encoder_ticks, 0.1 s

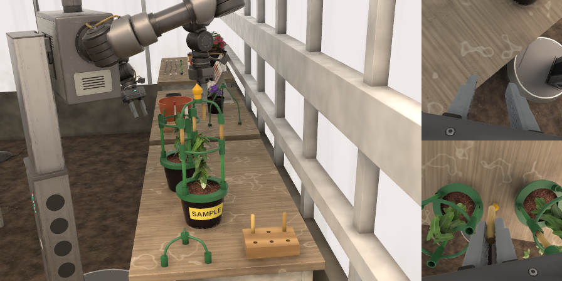R joints 112 25 -111 125 -70 10 9, 431 -174 389, 1 0 -100, -2 -100 0, 11. L joints 83 75 -120 121 -34 -1 51, 369 341 221, 12 -48 -87, -97 -24 0, 40. Torso joints 839. Base. Camera -304 -1605 805, 44 83 -34, 88 -48 -4
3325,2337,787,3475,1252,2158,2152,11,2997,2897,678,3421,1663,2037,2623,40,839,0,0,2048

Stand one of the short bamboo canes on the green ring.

3343,2270,836,3513,1254,2189,2265,0,2997,2897,678,3421,1663,2036,2623,40,839,0,0,2048
